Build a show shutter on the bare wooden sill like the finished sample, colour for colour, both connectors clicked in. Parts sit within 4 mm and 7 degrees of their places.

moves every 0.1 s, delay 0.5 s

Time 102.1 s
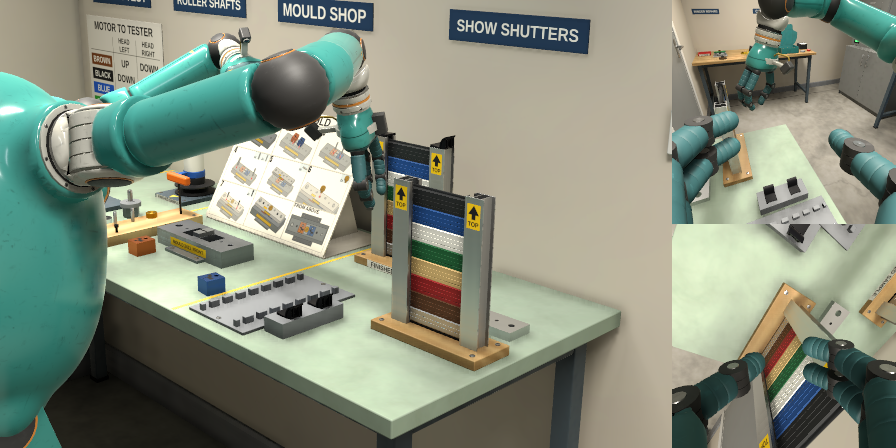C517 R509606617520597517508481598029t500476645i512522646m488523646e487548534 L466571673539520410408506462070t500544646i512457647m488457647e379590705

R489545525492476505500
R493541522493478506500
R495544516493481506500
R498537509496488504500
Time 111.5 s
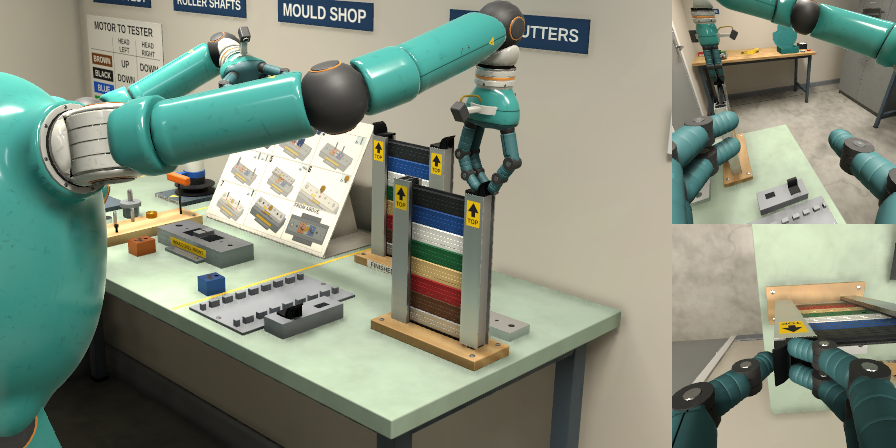C517 R556594601496600502432496573008t500485646i512511646m488511646e498554559 L466570673539520410408507462070t500544646i512457647m488457647e379590705

R500491500t500498500i500502500m500502500
R498478501t500497500i500503500m500503500
R492473503502500498500t500496500i500505500m500504500
R484476506504501495500t500492500i500510500m500510500
R474487509505501493500i500510500m500509500
R464498512505501492500m500507500
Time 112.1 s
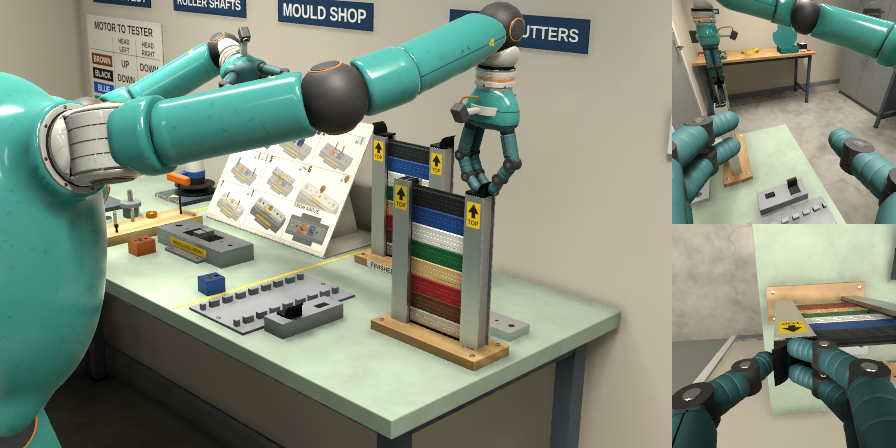C517 R556593601496600502432496573009t500485646i512511646m488511647e498554560 L466570673539520410408506462070t500544646i512457647m488457647e379590705

R458506514506501493500
R454512516506501494500
R452518517505501495500
R453522517504501496500
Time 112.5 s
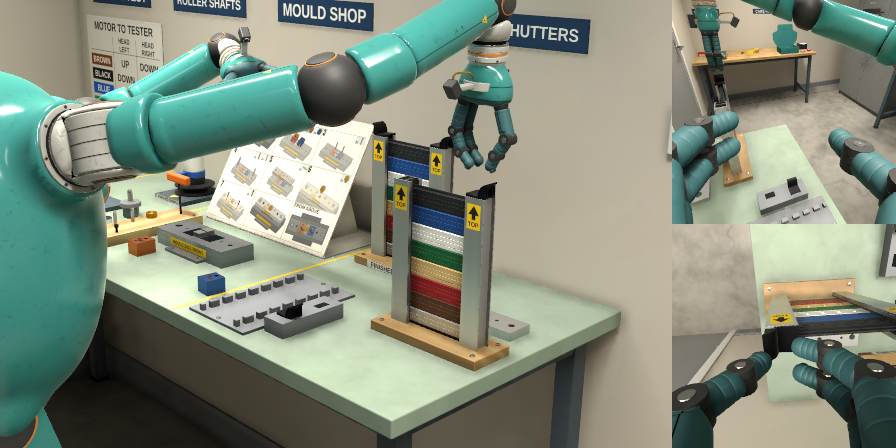C517 R551583603502600506432497574022t500479646i512518646m488518646e496550552 L466570673539520410408506462070t500544646i512457647m488457647e379590705

R455526516503501497500
R457529515502500498500
R459531514
R461533513499500501500
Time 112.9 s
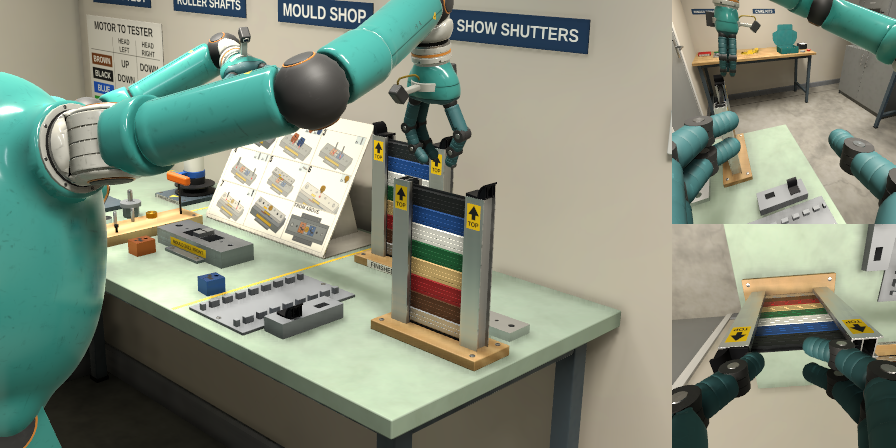C517 R533586609513598513433499575030t500476646i512523646m488522646e489548537 L466570673539520410408506462070t500544646i512457647m488457647e379590705

R463535513498500503500
R465538512498499503500e509505515
R468539511497499504500e512509519
R469540511496499505500e514512522
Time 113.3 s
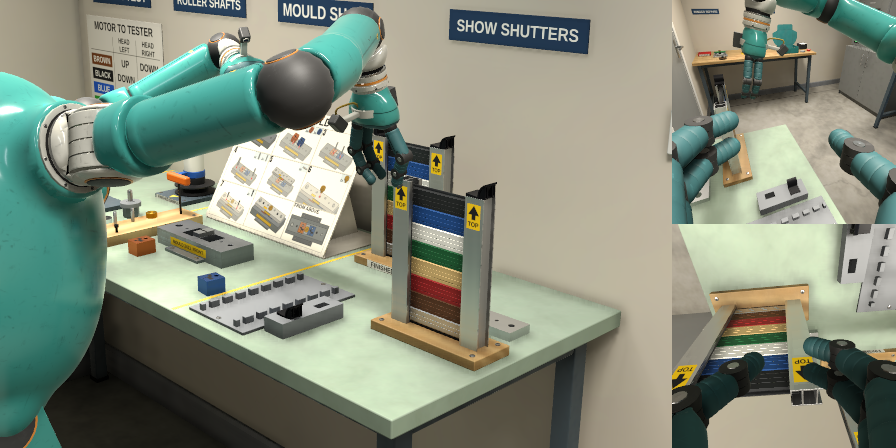C517 R513598616519597516434500575030t500476646i512523646m488523646e487548534 L466571673539520410408506462070t500544646i512457647m488457647e379590705

R471544509495499506500e516517525
R474544509495499507500
R478546508494499508500
R483545507494499507500
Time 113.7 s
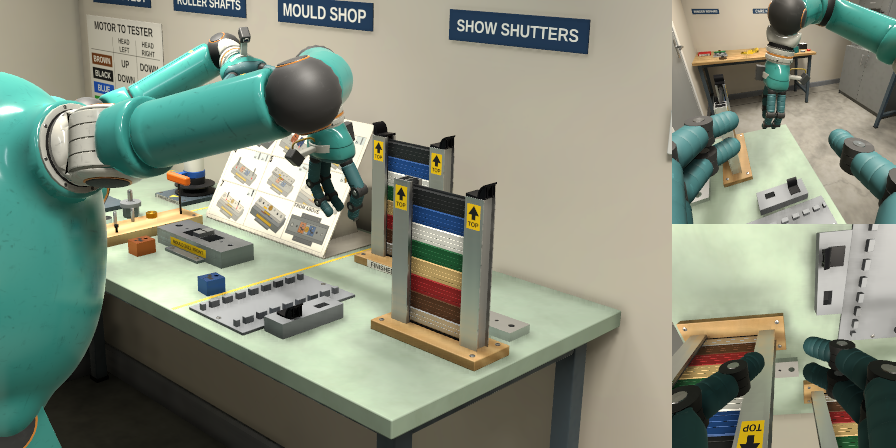C517 R498614621516598513434501575030t500476646i512523646m488523646e491551540 L466571673539520410408506462070t500544646i512457647m488457647e379590705

R489543504495499506500
R495535502
R499526500
R500519500500500500500
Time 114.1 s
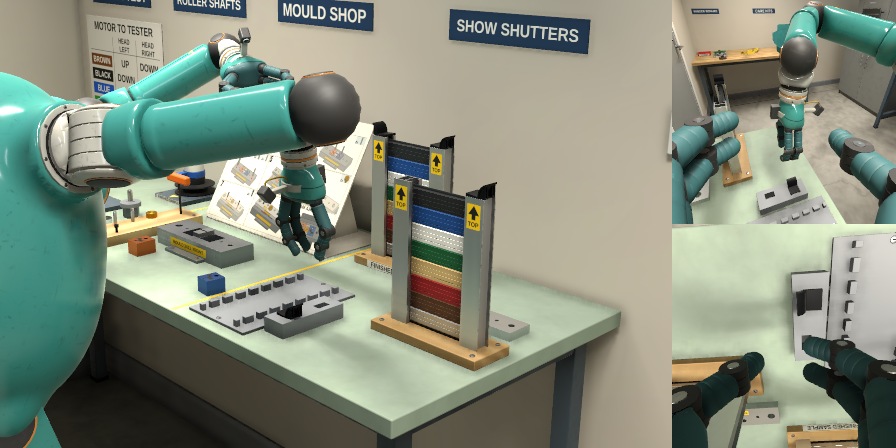C517 R485633625506600506433500574030t500476646i512523646m488523646e497559552 L466571673539520410408506462070t500544646i512457647m488457647e379590705

R500512500
R500505500
hold
hold
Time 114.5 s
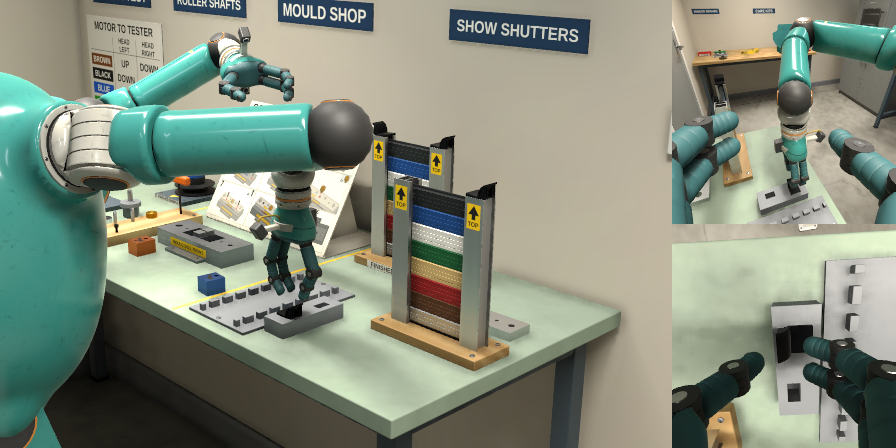C517 R481650626499600500432500573030t500476646i512523646m488523646e500568558 L466571673539520410408506462070t500544646i512457647m488457647e379590705

R500501500t500506500i500496500m500495500
R500502500
R500502500t500506500i500496500m500495500
R500502500t500506500i500496500m500495500
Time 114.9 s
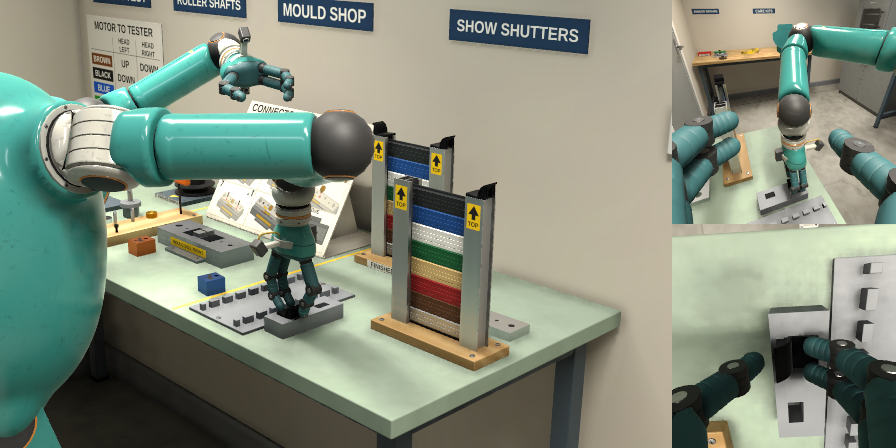C517 R481654626499600500432500573030t500476646i512523646m488523646e500570559 L466571673539520410408506462070t500544646i512457647m488457647e379590705

Rt500506500i500496500m500495500
Rt500506499i500496500m500495500
Ri500496500m500495500
Rt500499500i500496500m500495500
Rt500499500i500496500m500501500
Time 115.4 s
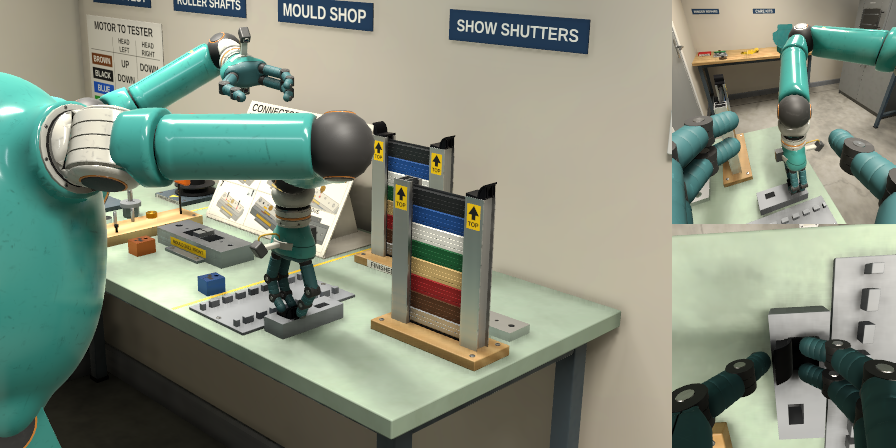C517 R481655626499600500432500573019t500482646i512519646m488518646e500570559 L466571673539520410408506462070t500544646i512457647m488457647e379590705

Ri500496500m500501500
R501498500i500496500
R500496500t500506498i500497499m500495499
R500492500t500516493i500490496m500487496
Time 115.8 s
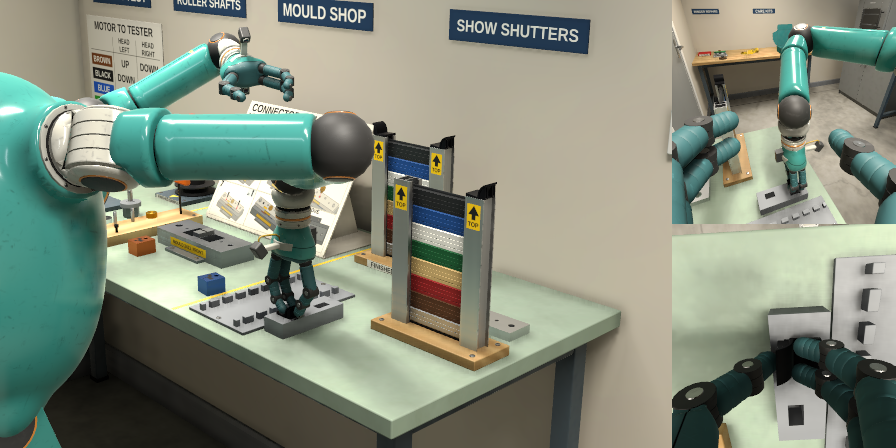C517 R481655626499600500432500573010t500487646i512514646m488513647e500570559 L466571673539520410408506462070t500544646i512457647m488457647e379590705

R500488500t500524487i500483492m500481492
R500483499t500525486i500481490m500481490
R500480499i500480490m500480490
R501475500501504500500
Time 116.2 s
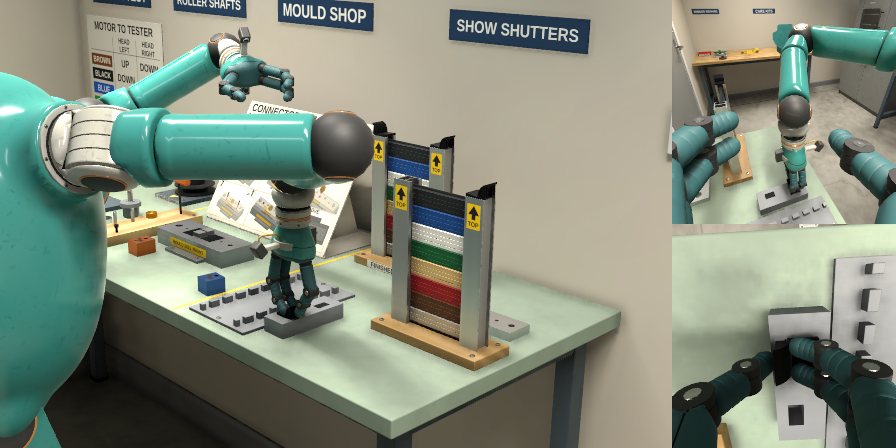C517 R481654626499600500432500573010t500485646i512512647m488513647e500570559 L466571673539520410408506462070t500544646i512457647m488457647e379590705

R501471500502510499500t500523488
R502466500503518499500
R502463501505525499500
R504464502506529499500
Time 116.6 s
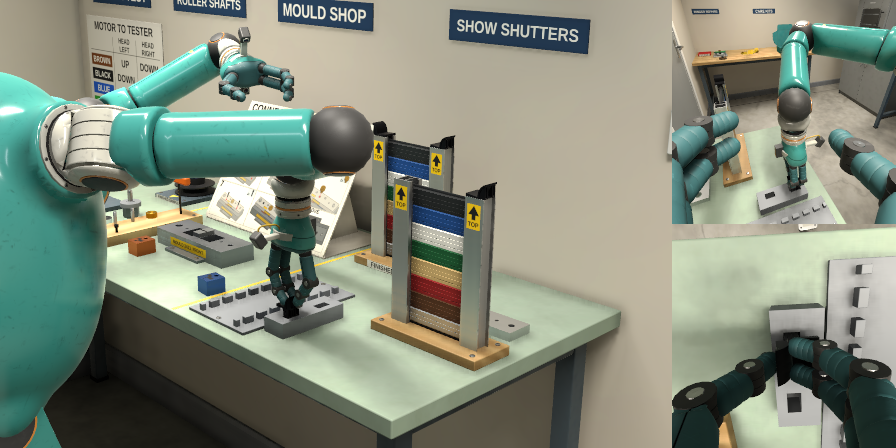C517 R481649626499600500432500573005t500489645i512511646m488511646e500568557 L466571673539520410408506462070t500544646i512457647m488457647e379590705

R504468502506530499500e493482490
R505471502506530500500e493485490 Le501499498
R506472502506530501500
R507477502506529502500
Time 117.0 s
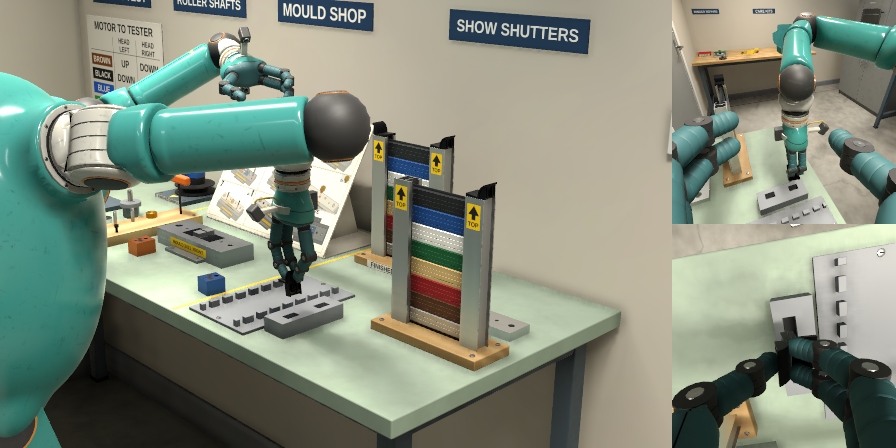C517 R482635626501600504448497585005t500489644i512511646m488511646e498560552 L466571673539520410408506462070t500544646i512457647m488457647e379590705

R509474503507529502500
R508475502506530503500
R508477502506530504500
R509478503506529504500
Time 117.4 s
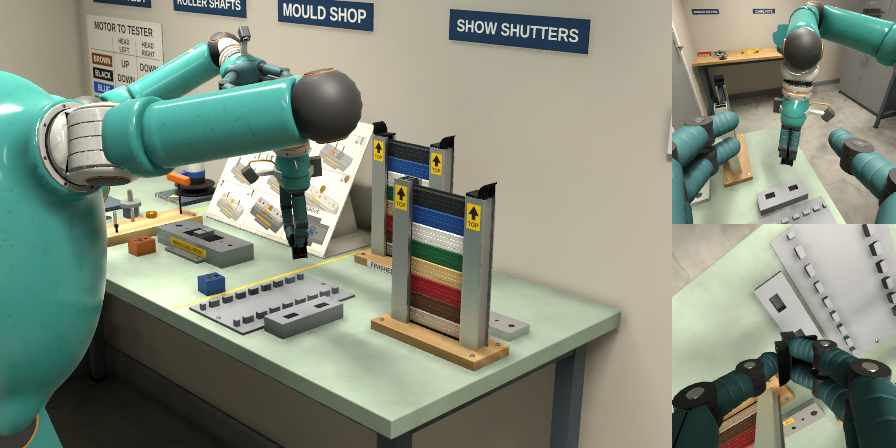C517 R483622627506599511485490598005t500489644i512511646m488511646e495554548 L466570673539520410408507462070t500544646i512457647m488457647e379589704

R511478502505529504500
R512478502505529505500
R511479503505529506500
R512481503505530506500
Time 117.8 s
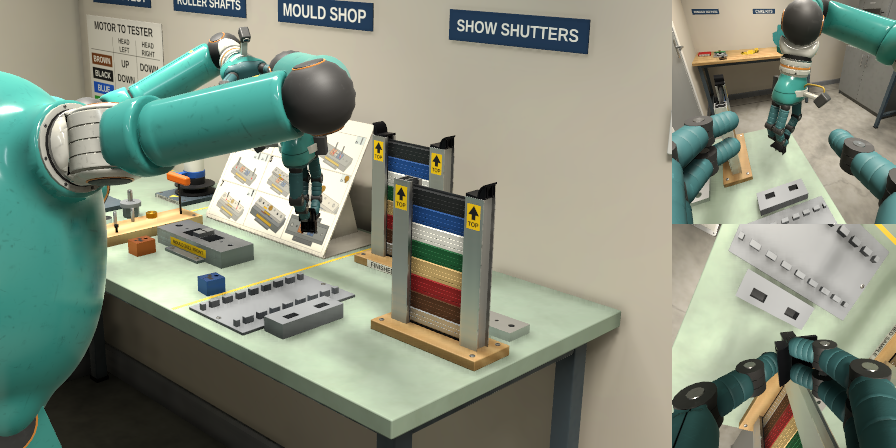C517 R487610629509598517534481592005t500489644i512511646m488511646e493551544 L466570673539520410408506462070t500544646i512457647m488457647e379590704

R513481503504529506500
R515482502504529506500
R516483502504529507500
R518483502503529508500
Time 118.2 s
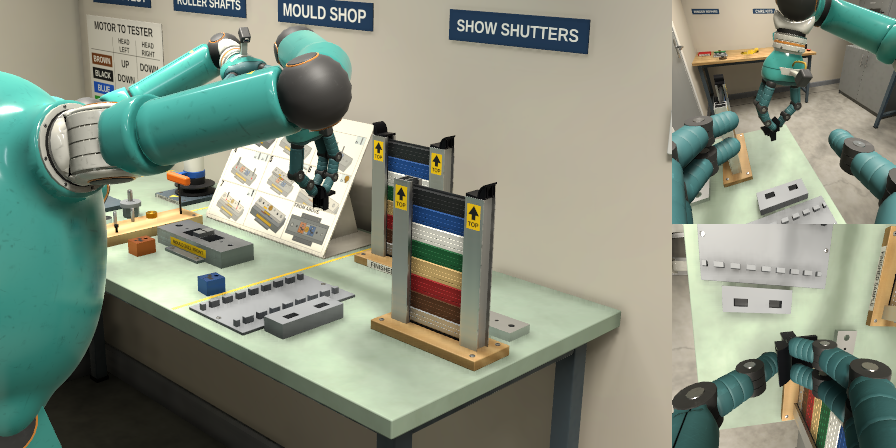C517 R491601630511597520567478571005t500489644i512511646m488511646e492549543 L466571673539520410408506462070t500544646i512457647m488457647e379590704

R519484502502529508500e501496507
R521486502502529507500
R523487501502529507500
R526489500501530508500t500522489i500480490m500479490
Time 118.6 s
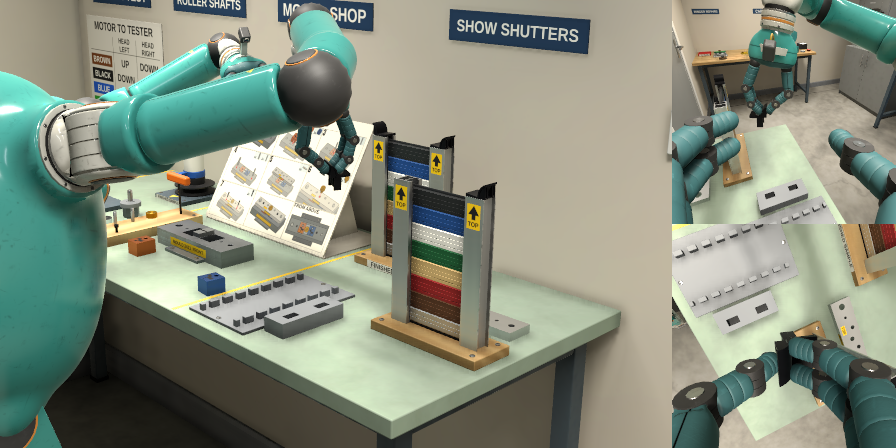C517 R498592631511597522595483528005t500489644i512511646m488511646e492548544 L466571673539520410408506462070t500544646i512457647m488457647e379590704

R528493500500529508500
R532497499499529508500
R534501498499527507500
R528506497499522505500
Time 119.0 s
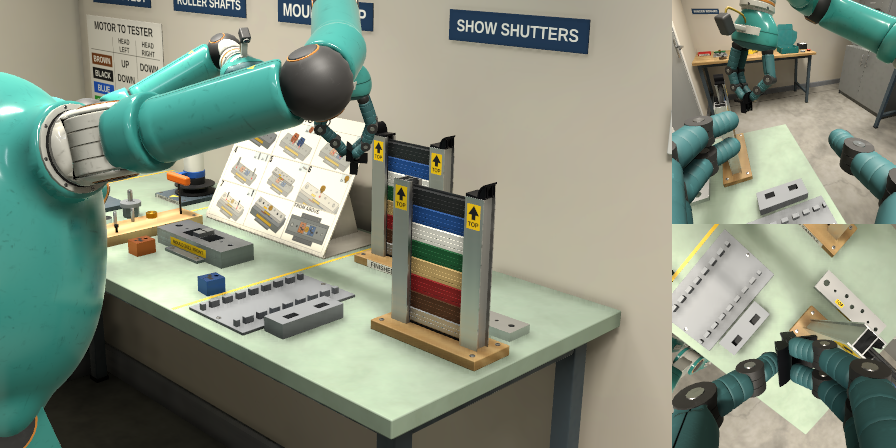C517 R506586632509597521598494484005t500489644i512511646m488511646e493547548 L466571673539520410408506462070t500544646i512457647m488457647e379591705

R520508497499516504500
R510506498499508502500
R503502500
R500500500500500499500
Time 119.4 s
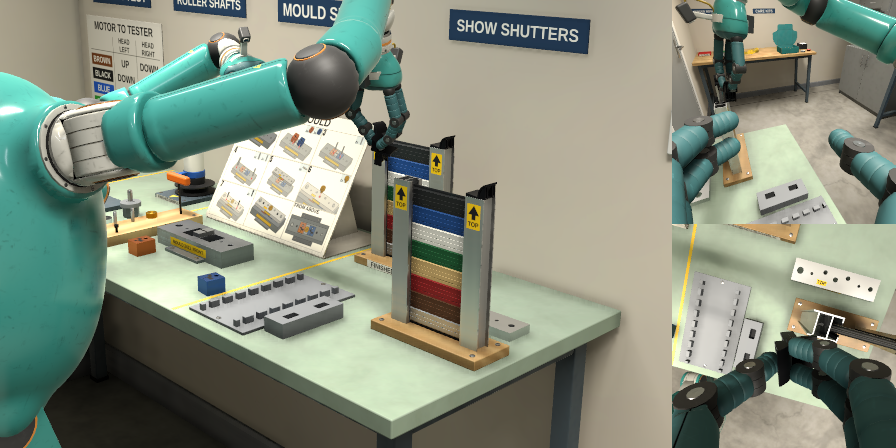C517 R519583631505598517582505443005t500489645i512511646m488511646e495548554 L466571673539520410408506462070t500544646i512457647m488457647e379591705

hold
hold
R500504500501500501500
R501507500501500502500
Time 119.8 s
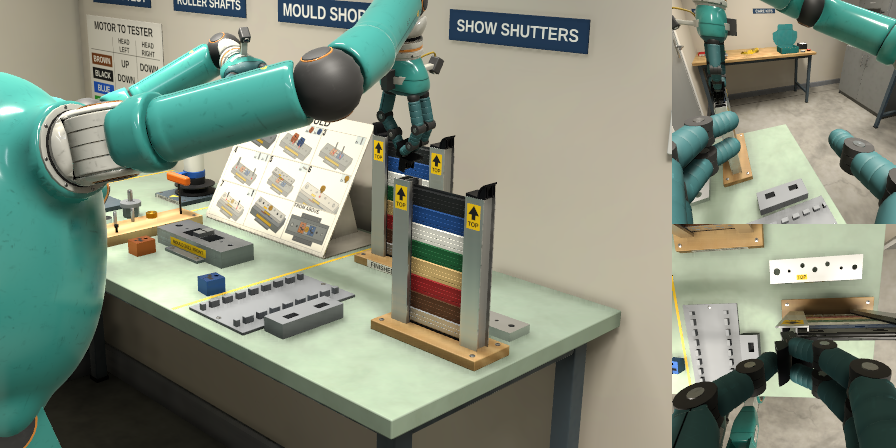C517 R527585631503599514569508428005t500489645i512511646m488511646e496549556 L466571673539520410408506462070t500544646i512457647m488457647e379590705

R501507500501500502500
R500505500
R500503498
R500502497
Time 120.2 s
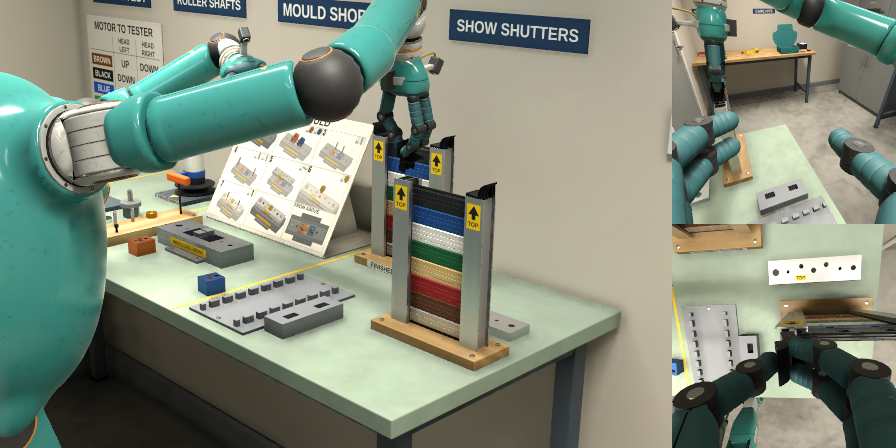C517 R527585631504599515569508428005t500489645i512511646m488511646e496549556 L466571673539520410408506462070t500544646i512457647m488457647e379590705

R499502500498500499500
R499503503495500499500
R499504505492501498500
R499504506490501497500
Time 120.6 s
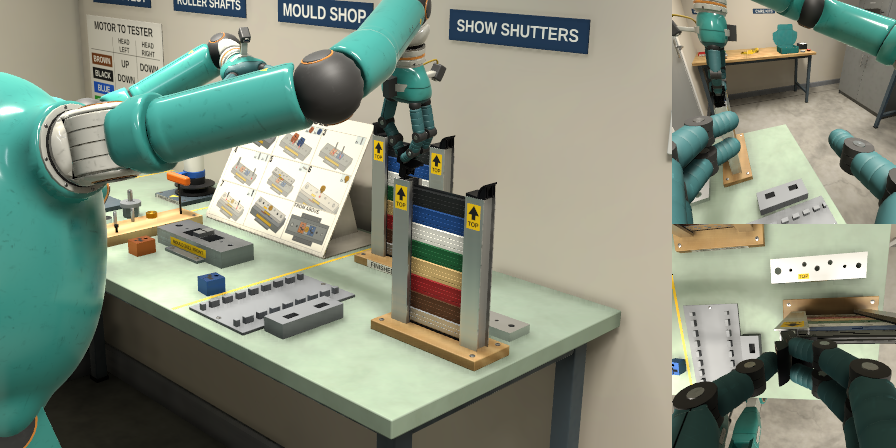C517 R527588630502599516569510428005t500489645i512511646m488511646e496550555 L466571673539520410408506462070t500544646i512457647m488457647e379591705

R499502504493501498500
hold
hold
hold
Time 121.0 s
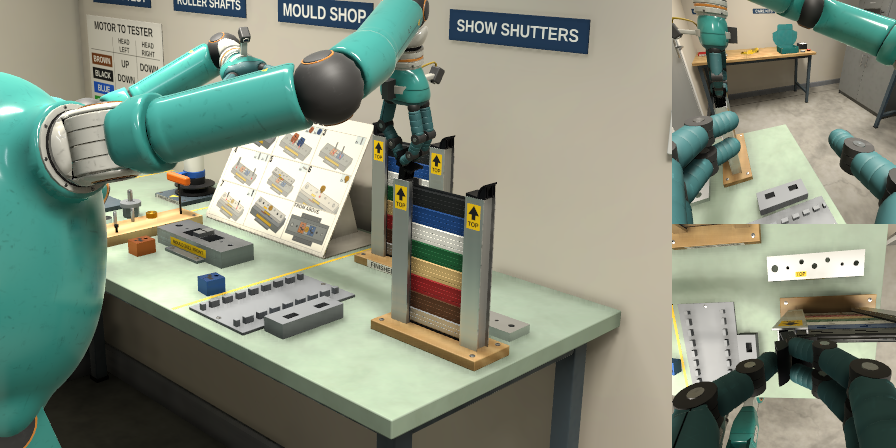C517 R526589631503599511569506428005t500489645i512511646m488511646e497550558 L466571673539520410408506462070t500544646i512457647m488457647e379591705

hold
R500501500
hold
R501501499
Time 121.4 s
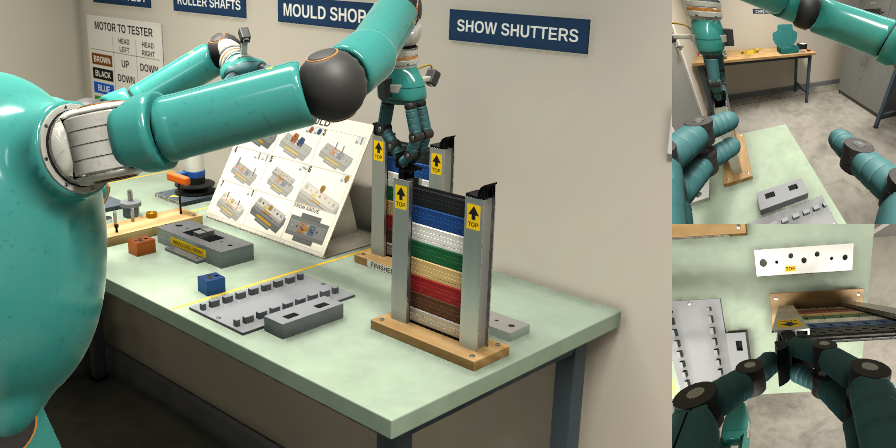C517 R526590632505600503568498427005t500489645i512511646m488511646e498550562 L466571673539520410408506462070t500544646i512457647m488457647e379590705

hold
Rt500521489i500479489m500478489
hold
R500501501499499501500t500516493i500484492m500482491
R500503503496499502500t500511496i500488495m500486494
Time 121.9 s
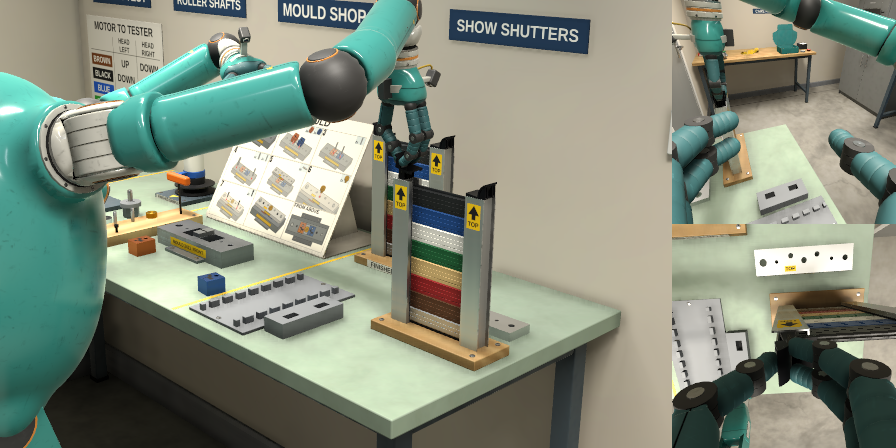C517 R526590632505600503568499427005t500489645i512511646m488511646e498550562 L466571673539520410408506462070t500544646i512457647m488457647e379590705

R501506503495499502500t500508497i500490495m500489495
R501508502496499501500t500507498i500492496m500490496
R501510500498500501500t500507498i500493497m500492497
R502512499t500507498i500495498m500494498
R503515498t500507497i500497499m500496498
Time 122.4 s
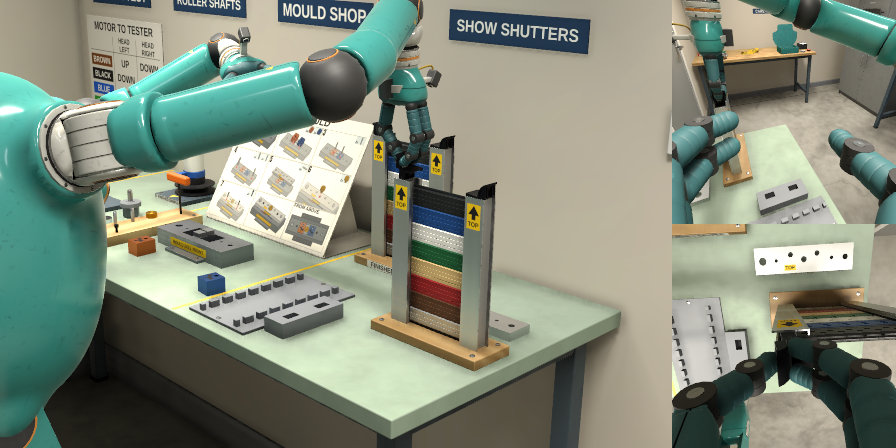C517 R526590632504600501568498427005t500488645i512511646m488510646e498551564 L466570673539520410408506462070t500544646i512457647m488457647e379590705

R503515499
R502517498i500499500m500498500
R503520498i500500501
R504519497
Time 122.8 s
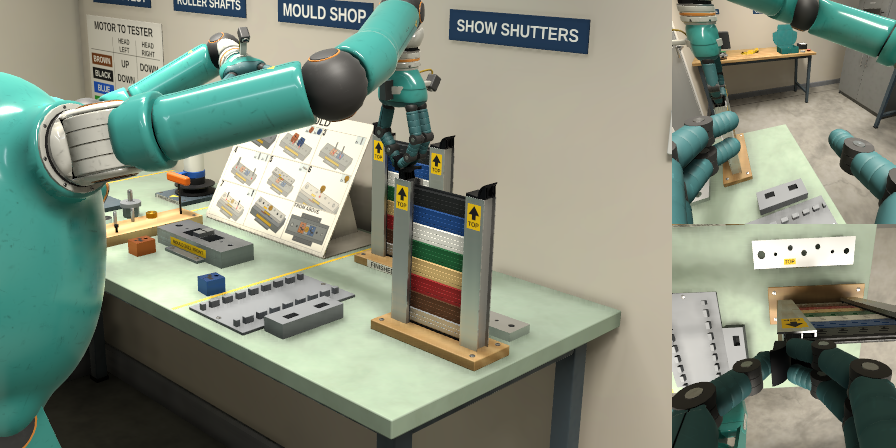C517 R526592633503600498569497428007t500486646i512509645m488509645e498551566 L466570673539520410408507462070t500544646i512457647m488457647e379590705

R503518498
R502510499t500508498m500500502
R501505499e499497499
R501500499
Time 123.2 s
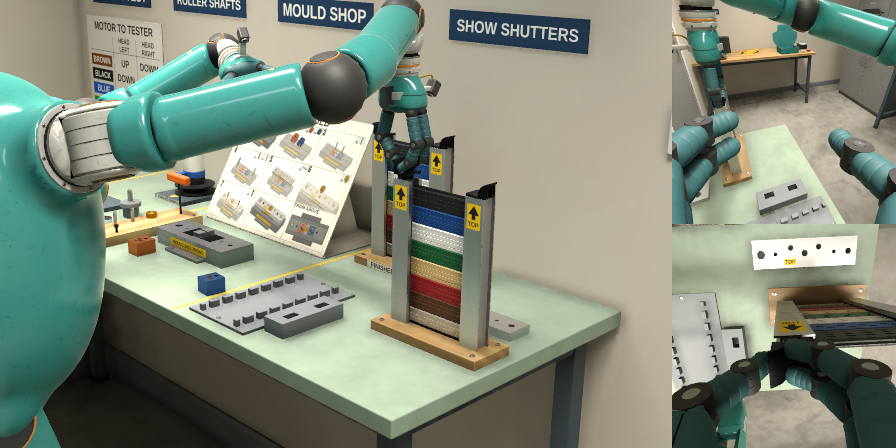C517 R526594632503600498569497428007t500484646i512508644m488508644e498552565 L465571673539520410408507462070t500544646i512457647m488457647e379591704

R501496500
R500495501t500506498i500498500m500498500
hold
hold
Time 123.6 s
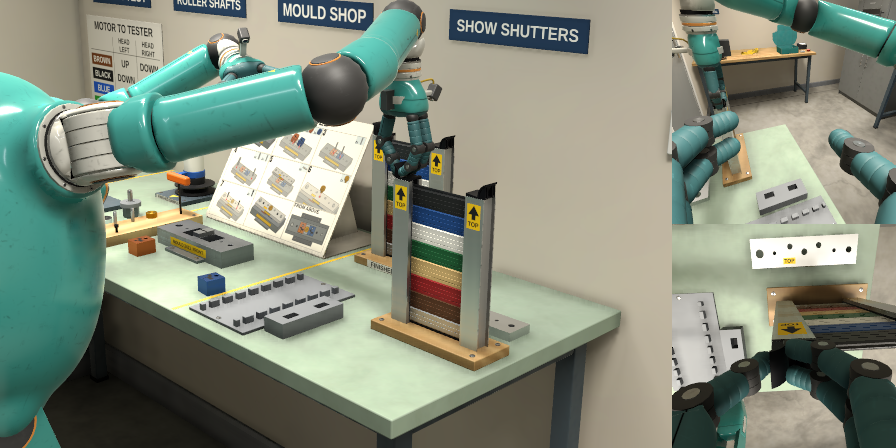C517 R526595632502600497569496428007t500485646i512509644m488508644e498552565 L466571673539520410408506462070t500544646i512457647m488457647e379591705

Rm500496498
Ri500497499m500495498
R500501500t500503499i500499499m500498499
R500502500t500501500i500501500m500501500
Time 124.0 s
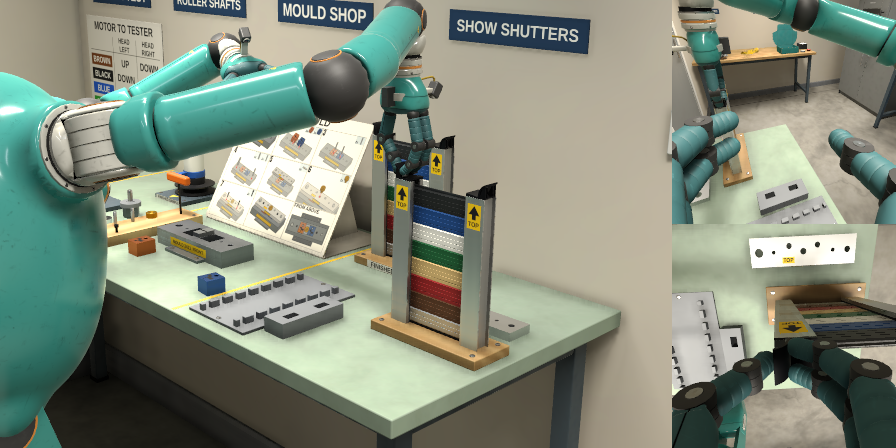C517 R527594632502600497569496428007t500486646i512511646m488510646e498551566 L466570673539520410408507462070t500544646i512457647m488457647e379590705

R500497500t500498500i500502500m500502500
R500487500t500497500i500503500m500503500
R493478499501500499500t500496499i500504500m500504500
R482477497503500497500t500493499i500508500m500509500
R470483495505500495500t500486500i500516501m500516501
R461492494506500493500t500480500i500523501m500523501
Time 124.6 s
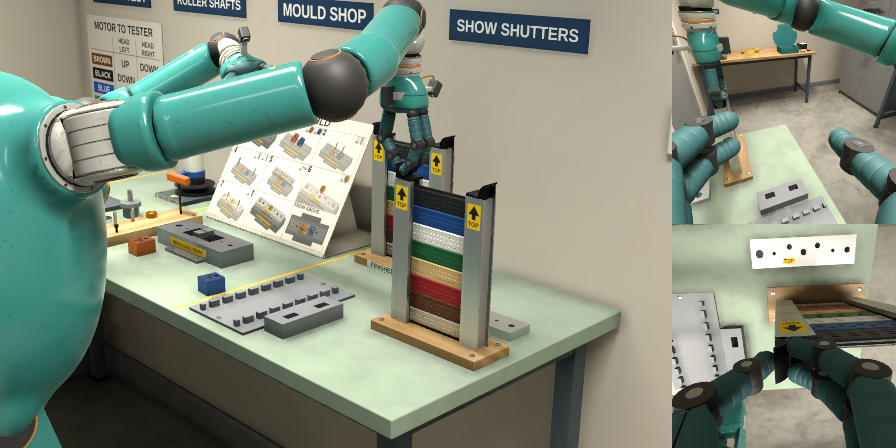C517 R527593632503600497569496428009t500485646i512511646m488511646e498551566 L466570673539520410408507462070t500544646i512457647m488457647e379590704

R456498493507500492500
R454501494507500492500
R459501494507500494500
R469501495505500496500
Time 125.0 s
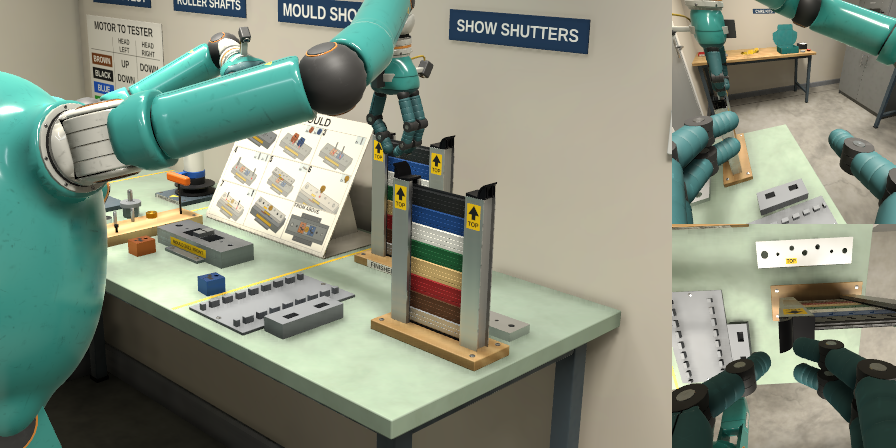C517 R519585631507600502569496427026t500477646i512520646m488520646e497548561 L466570673539520410408506462070t500544646i512457647m488457647e379590704

R481501497503500498500
R492500500
hold
hold
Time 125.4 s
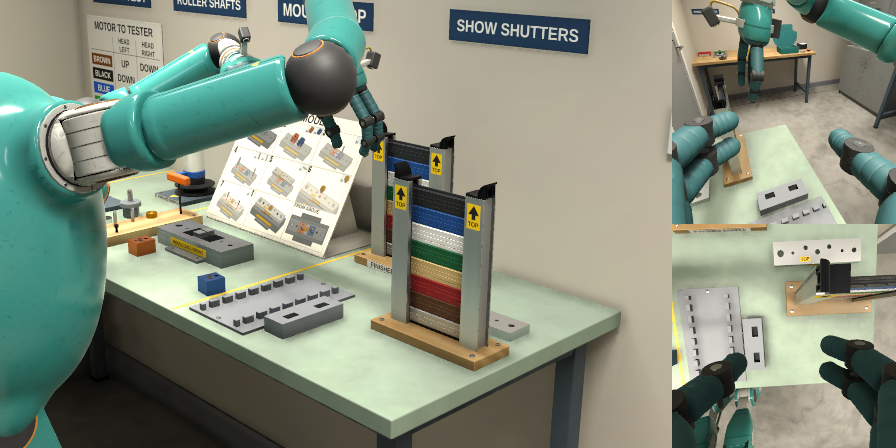C517 R503584629518598511568495427058t500462646i512537647m488536647e494546551 L466570673539520410408506462070t500544646i512457647m488457647e379590704

hold
hold
hold
R500501500
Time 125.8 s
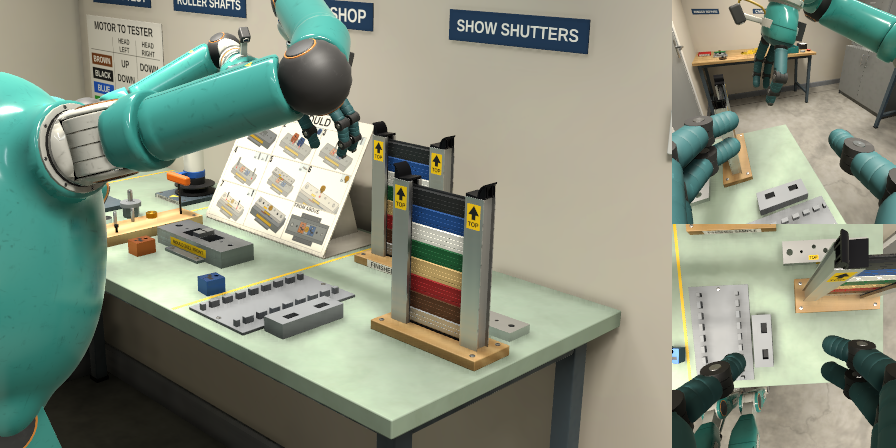C517 R496584628521597515568496427059t500461646i512538647m488537647e492546547 L466571673539520410408506462070t500544646i512457647m488457647e379590704

hold
hold
hold
hold
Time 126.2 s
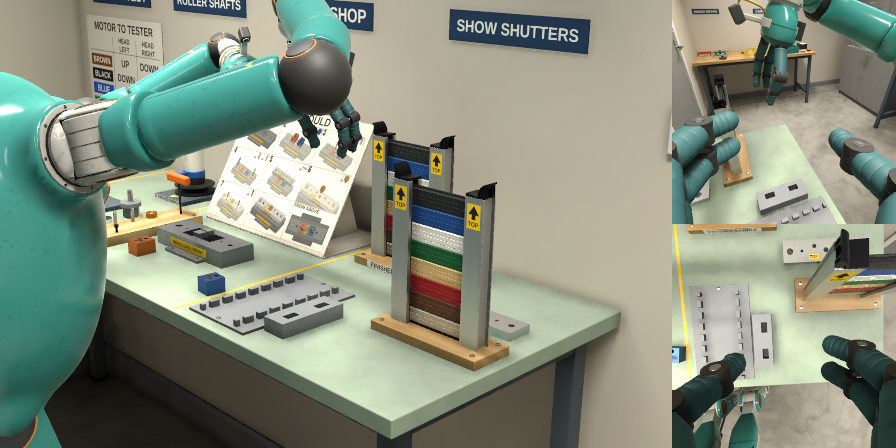C517 R496584628521597515568496427059t500461646i512538647m488537647e492546547 L466570673539520410408506462070t500544646i512457647m488457647e379590704

hold
hold
hold
hold
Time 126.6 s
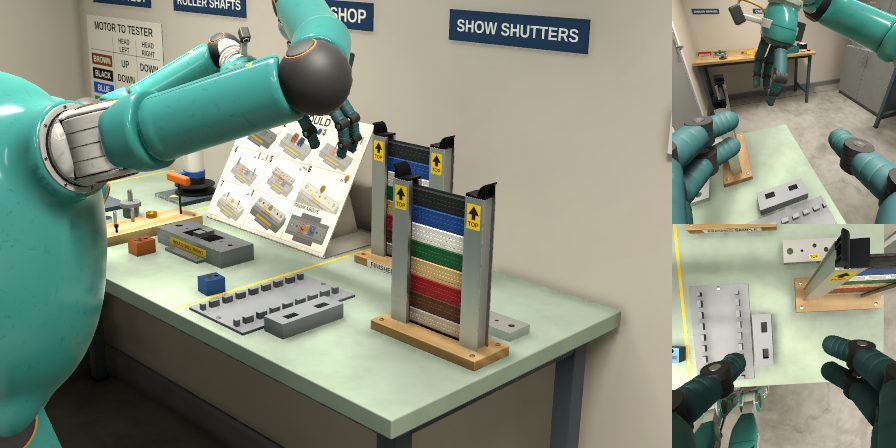C517 R496584628521597515568496427059t500461646i512538647m488537647e492546547 L466570673539520410408506462070t500544646i512457647m488457647e379590704

done
